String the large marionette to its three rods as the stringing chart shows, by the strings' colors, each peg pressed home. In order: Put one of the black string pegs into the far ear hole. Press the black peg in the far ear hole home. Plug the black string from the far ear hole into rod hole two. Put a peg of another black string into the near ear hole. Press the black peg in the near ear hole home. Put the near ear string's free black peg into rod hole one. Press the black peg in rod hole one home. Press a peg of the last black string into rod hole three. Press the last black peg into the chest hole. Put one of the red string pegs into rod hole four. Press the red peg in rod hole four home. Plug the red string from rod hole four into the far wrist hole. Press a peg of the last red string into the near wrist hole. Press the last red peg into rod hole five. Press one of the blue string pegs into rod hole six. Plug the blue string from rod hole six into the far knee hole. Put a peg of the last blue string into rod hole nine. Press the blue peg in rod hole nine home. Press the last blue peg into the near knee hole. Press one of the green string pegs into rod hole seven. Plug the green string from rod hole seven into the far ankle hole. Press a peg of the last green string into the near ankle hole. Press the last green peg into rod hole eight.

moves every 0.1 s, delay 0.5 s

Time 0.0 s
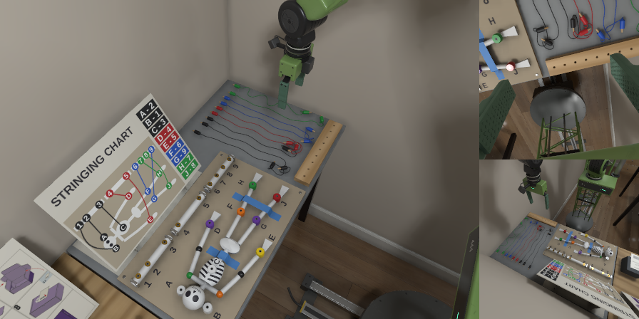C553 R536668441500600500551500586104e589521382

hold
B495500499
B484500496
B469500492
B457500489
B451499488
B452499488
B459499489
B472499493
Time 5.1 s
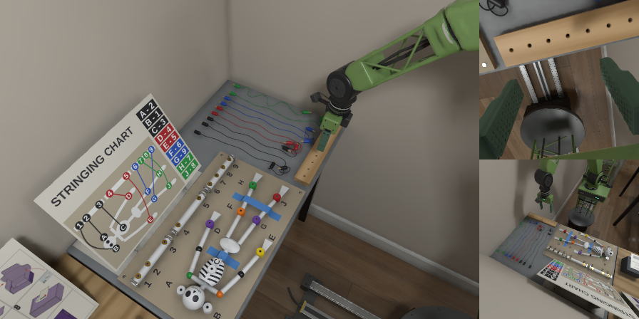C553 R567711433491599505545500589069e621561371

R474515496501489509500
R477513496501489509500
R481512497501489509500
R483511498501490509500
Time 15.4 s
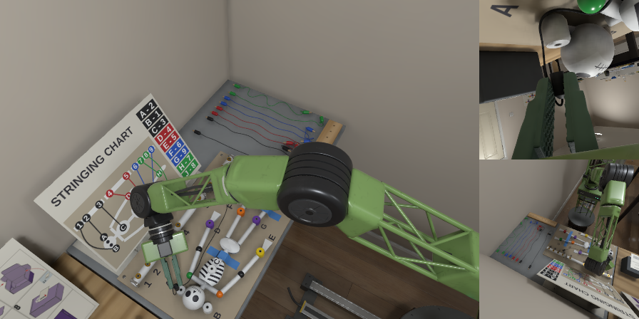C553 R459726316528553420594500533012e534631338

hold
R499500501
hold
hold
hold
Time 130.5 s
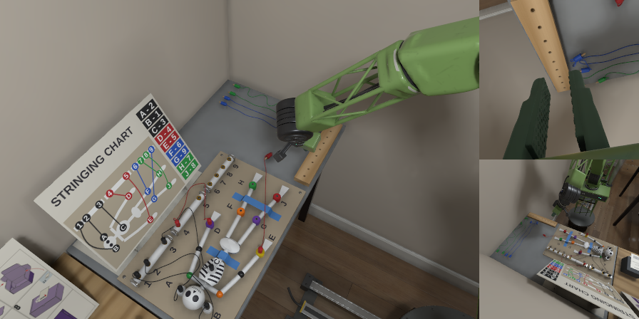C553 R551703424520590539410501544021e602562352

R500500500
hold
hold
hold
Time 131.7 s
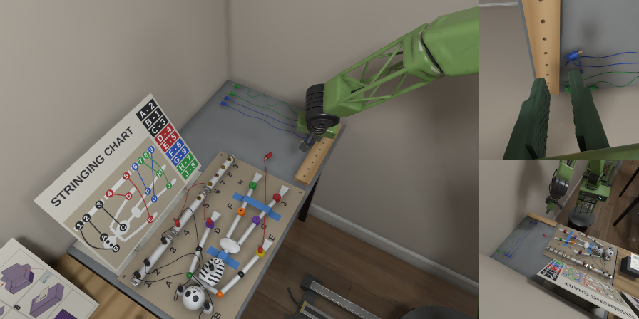C553 R558706431512592537404500529021e608561358

R491500491500498500500 B500500492
R489500490500498500500 B500500490
R487500488500497500500 B500500488
R486500486500497500500 B500500486
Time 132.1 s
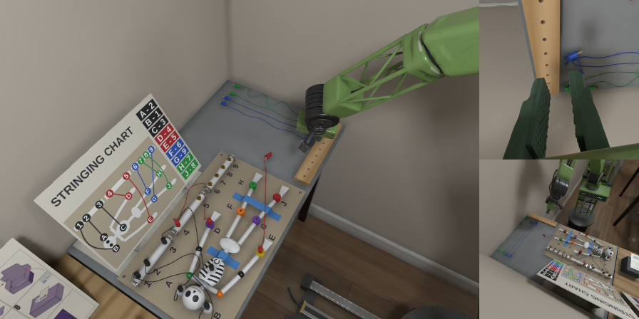C553 R558706431512592537404500529021e608561358

R484500484500497500500 B500500484
R482500483500497500500 B500500483
R481500482500496500500 B500500482
R480500481500496500500 B500500480
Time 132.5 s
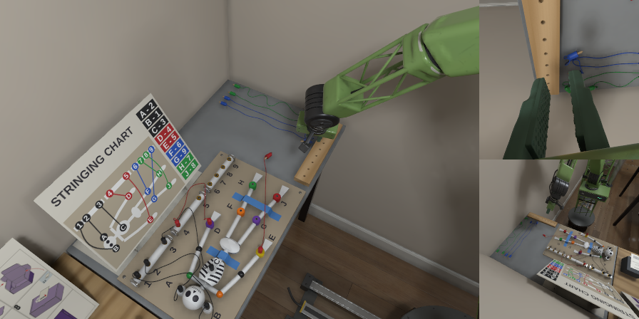C553 R557706431511592537404500529021e608561358

R479500479500496501500 B500500479
R478501479500496501500 B500500478
R478500478500495500500 B500500478
R477500477500495500500 B500500477
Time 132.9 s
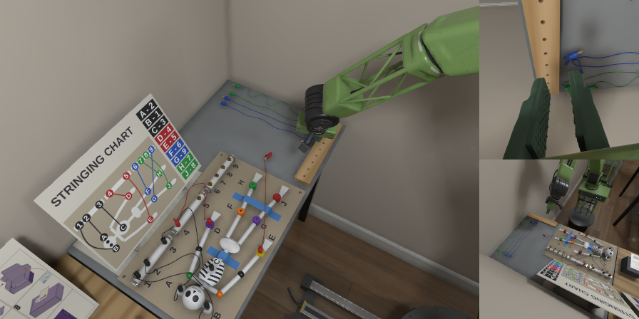C553 R557706431512592537404500529021e608561358

R476500476500495500500 B500500477
R476500476500495500500 B500500476
R476500477500496500500 B500500476
R477500477500496500500 B500500476
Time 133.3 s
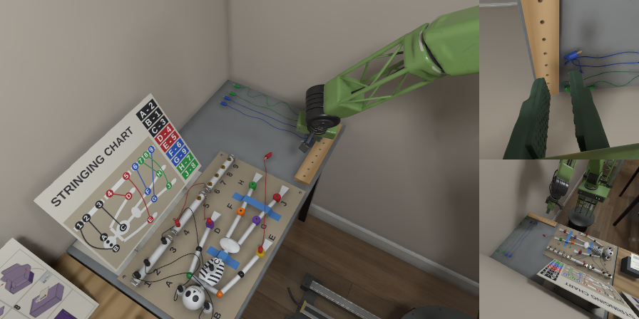C553 R558706431511592538404500529021e608561358

R476500477499495500500 B500500477
R477500477499495500500 B500500477
R478500478500496500500 B500500478
R479500479500496500500 B500500479
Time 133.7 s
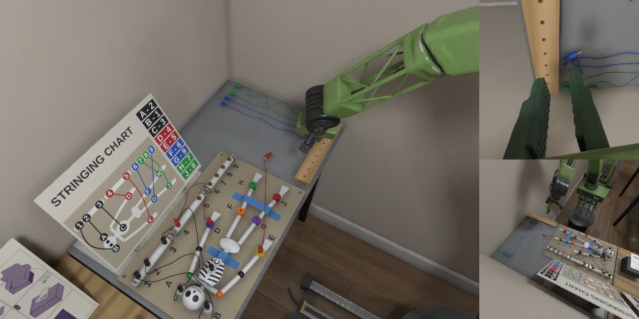C553 R558706431511592538404500529021e609561359

R479500480500496500500 B500500480
R480500481500496500500 B500500480
R482500482500496500500 B500500482
R484500484500497500500 B500500483
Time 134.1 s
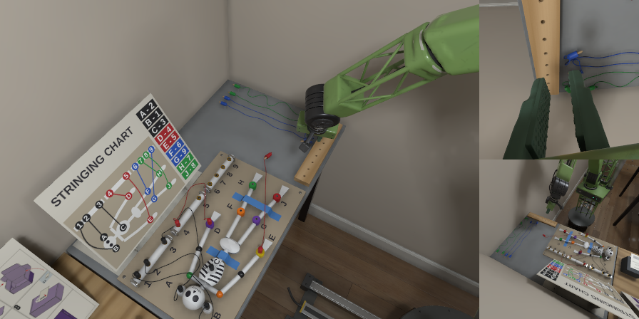C553 R558706431512592537404500529021e609561359

R485500486500497500500 B500500485
R487501488500497500500 B500500487
R489500489500498500500 B500500489
R491500491500498501500 B500500490
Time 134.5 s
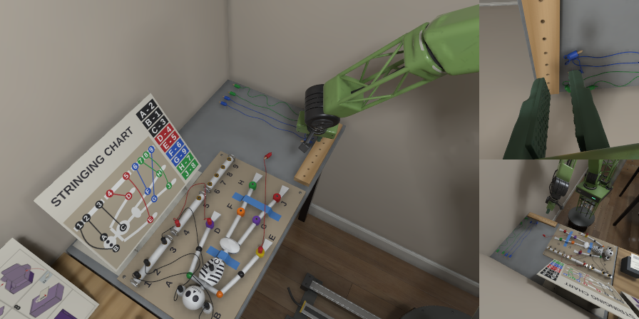C553 R558706431512592537404500529021e609561359

R492500492 B500500492
R495500495500499500500 B500500495
R496500497 B500500497
hold
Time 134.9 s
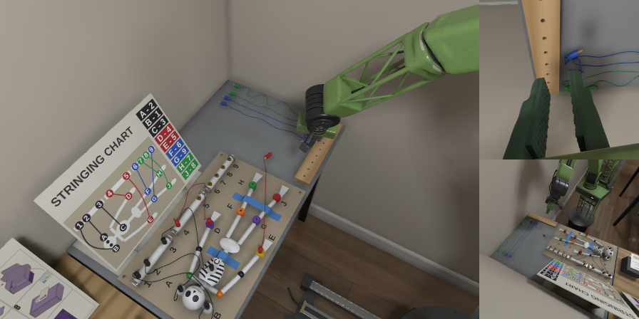C553 R558706432512592538404500529021e609561360

hold
hold
R499501499497501501500
R498503499494503502500
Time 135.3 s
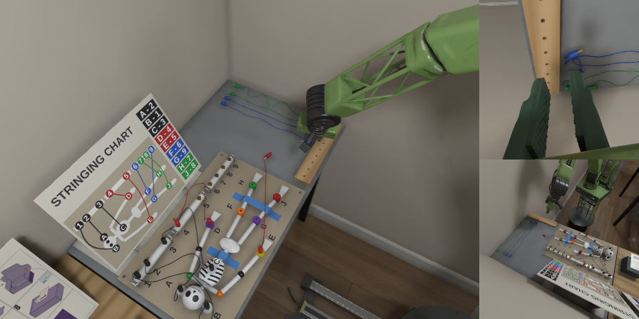C553 R558706432511592538404500529021e610561360

R493508501490506503500
R486513502485508505500
R478519505483509507500
R474522506482509509500
R470525507481510510500
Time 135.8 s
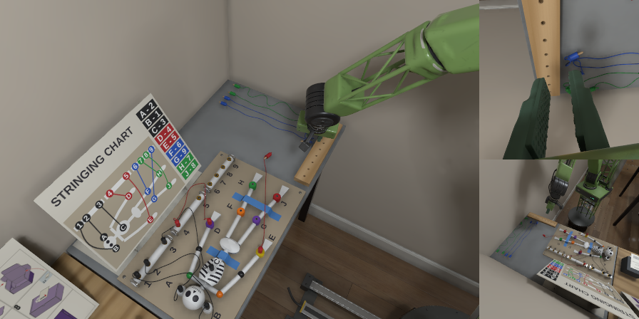C553 R558707431511594533405500531021e610562361

R468526509480511511500
R466527510480511513500
R464526510479512515500
R465525509479512515500
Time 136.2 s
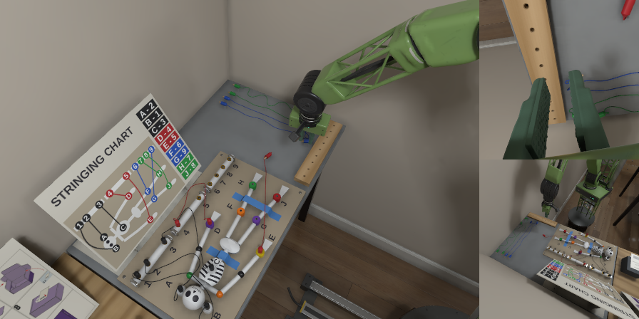C553 R549714433504599509410500543021e606570372

R469525509481512515500
R475523506485510514500
R485521504490507510500
R494516501495503505500
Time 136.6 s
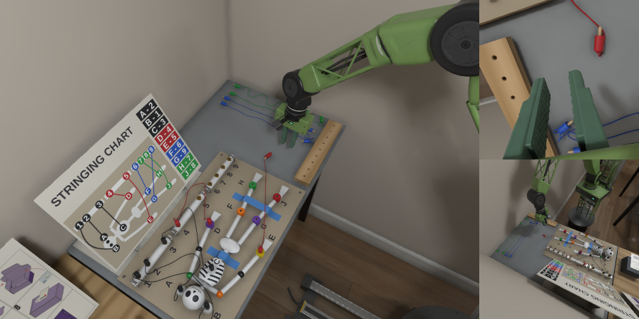C553 R534725437485597480419500558021e601585389

R499508500498501502500
hold
R500500500
hold
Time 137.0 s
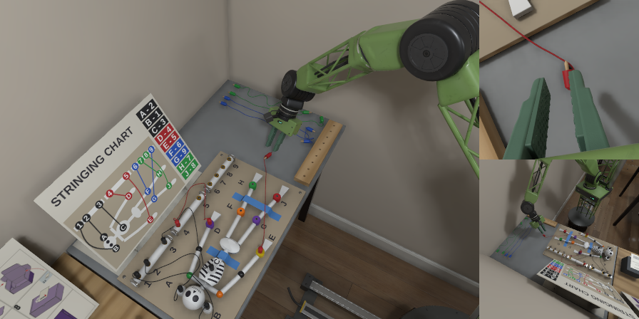C553 R523736440464586463428500569021e598599402

R500502500
R500508501501501500500
R499513501
R499514500
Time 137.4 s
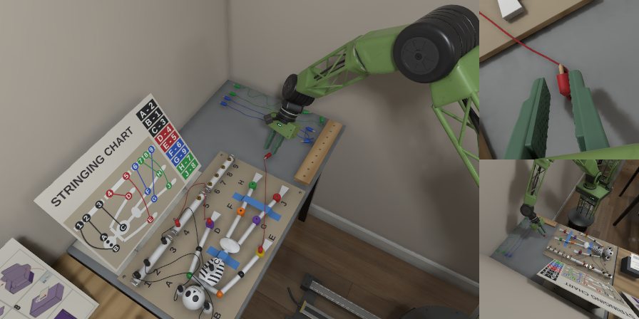C553 R523738440462584461428500570021e598601403

R500513500
R500509500
R500505501
hold
hold
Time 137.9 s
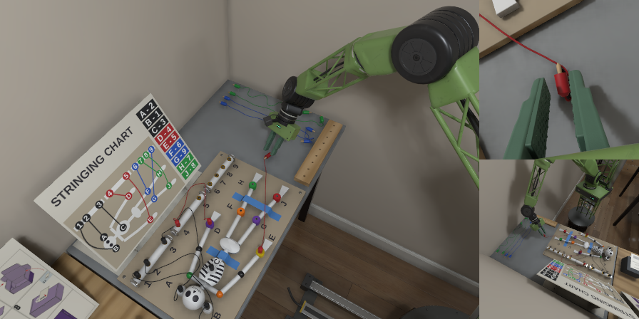C553 R523741440462585462429500570021e597603404

R500500500500501499479
hold
R500500500500500500500
hold
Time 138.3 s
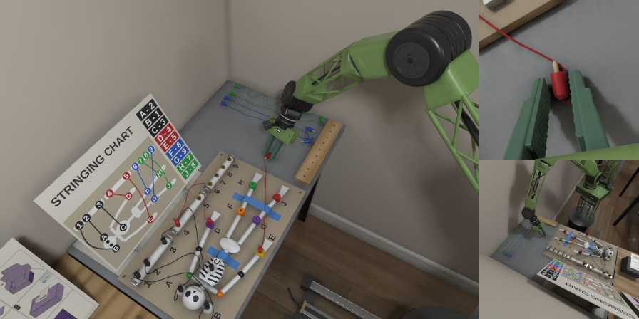C553 R523745440462585462429500570021e596605405

hold
hold
hold
hold
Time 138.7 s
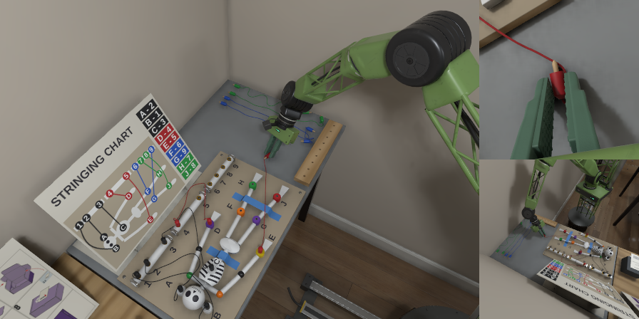C553 R523745440462585463430500571013e596605405

R499494499499502500500
R497487497497506499500
R494481495494512496500
R491480492491518494500
R489481489488521493500
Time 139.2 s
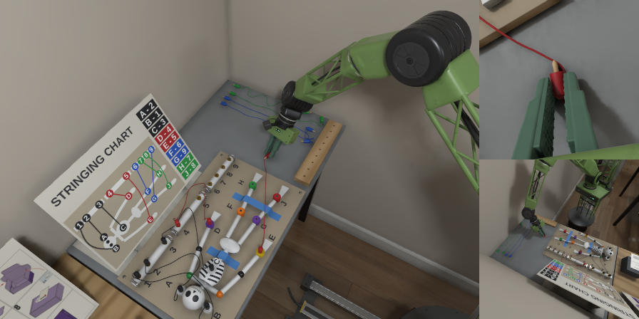C553 R523745440462585463430500571012e596605405

R487482487486523493500
R485485487485523492500
R485486486485523492500
R485488486484523491500
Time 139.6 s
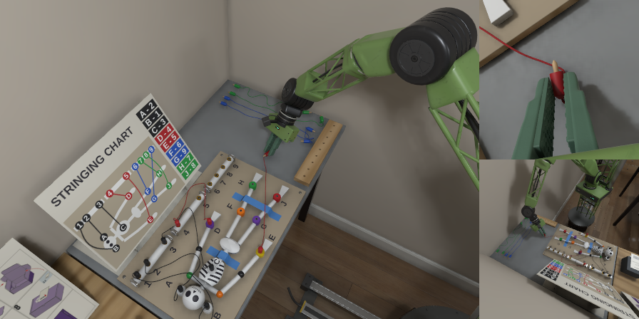C553 R521739439461584462440508580012e597600402

R485488485484523491500
R483489484484522491500
R482489483484521491500
R481490484483521490500
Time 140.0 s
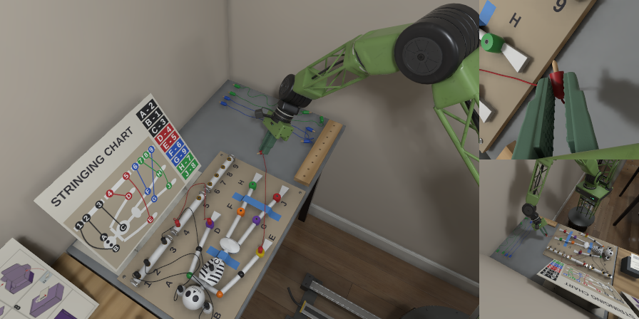C553 R515731433457581459472531591012e596597398

R480490482482521490500
R478490480482521490500
R476490479483520489500
R474491478482519488500
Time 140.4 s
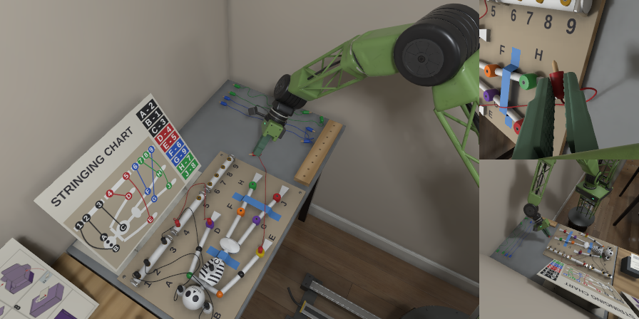C553 R508726426453577456509554584012e593596394

R471492475482519488500
R469494475482519488500
R468494473481518488500
R469497475481518488500
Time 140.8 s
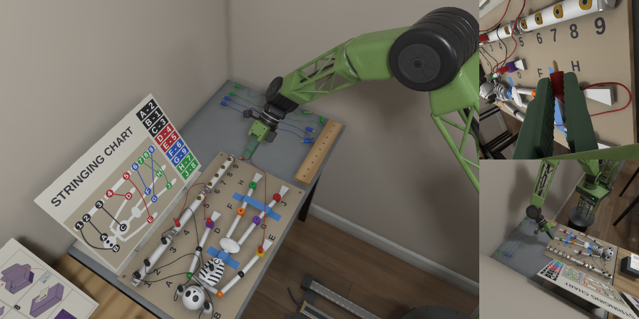C553 R499722418450572452542569559012e589596390

R470500477481518487500
R473501481481517487500
R476502484481517487500
R480503486481517486500
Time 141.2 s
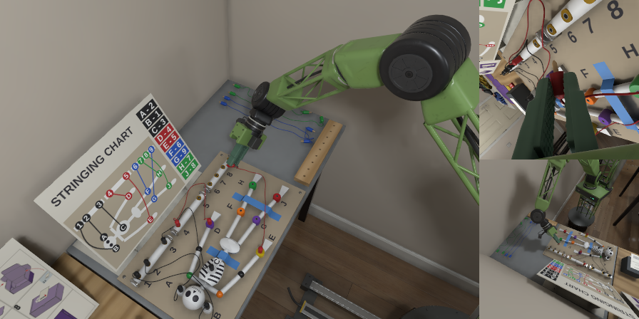C553 R486718407449568447568570524012e582598385

R481504488481517486500
R483506489481516486500
R486508491481515485500
R488511493482514486500
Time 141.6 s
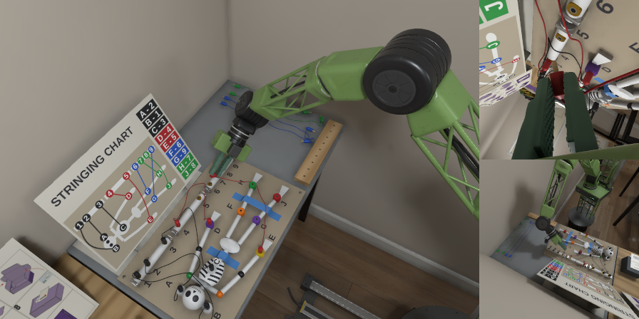C553 R473718398448562442582556485012e575603382

R490511495485513487500
R494511496489509491500
R497510498493505494500
R499506500
